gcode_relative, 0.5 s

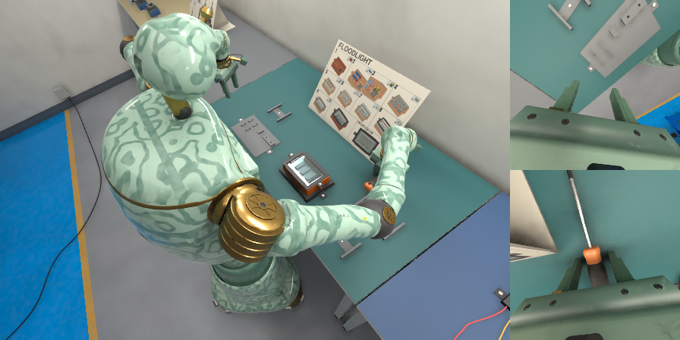R 565 -171 15, 1 1 -100, -1 -100 -1, 50. L 314 433 191, 1 -1 -100, -85 -53 0, 58. Base. Camera 36 -443 855, 17 57 -81, 84 -51 -18

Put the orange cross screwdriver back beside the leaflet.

T1 G91 G1 X-0.8 Y0.3 Z70.8
